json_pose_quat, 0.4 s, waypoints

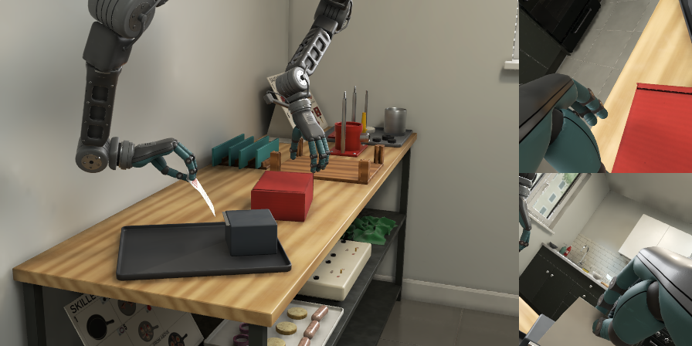R -12 -326 187, 45 55 -71, 45 55 70, 0, tips 15 39 124, 21 52 125, 4 52 125, -12 50 122. L -14 107 142, -16 7 -98, -96 21 17, 81, tips 15 1 125, 21 -95 126, 4 -95 125, -13 -96 122. Base. Camera 1115 -1363 589, -64 73 -25, 75 66 1
{"right": {"position": [-0.012, -0.326, 0.187], "rotation": [0.127, 0.312, 0.870, 0.359], "gripper": 0.000, "thumb": [0.015, 0.039, 0.124], "index": [0.021, 0.052, 0.125], "middle": [0.004, 0.052, 0.125], "ring": [-0.012, 0.050, 0.122]}, "left": {"position": [-0.014, 0.107, 0.142], "rotation": [0.043, 0.625, -0.776, -0.077], "gripper": 0.081, "thumb": [0.015, 0.001, 0.125], "index": [0.021, -0.095, 0.126], "middle": [0.004, -0.095, 0.125], "ring": [-0.013, -0.096, 0.122]}, "base": [0.000, 0.000, 0.000]}

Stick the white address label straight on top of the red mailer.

{"right": {"position": [-0.012, -0.326, 0.186], "thumb": [0.016, 0.042, 0.123], "index": [0.021, 0.050, 0.124], "middle": [0.004, 0.051, 0.125]}, "left": {"position": [-0.014, 0.108, 0.142], "index": [0.021, -0.094, 0.126]}, "base": [-0.021, 0.058, -0.051]}
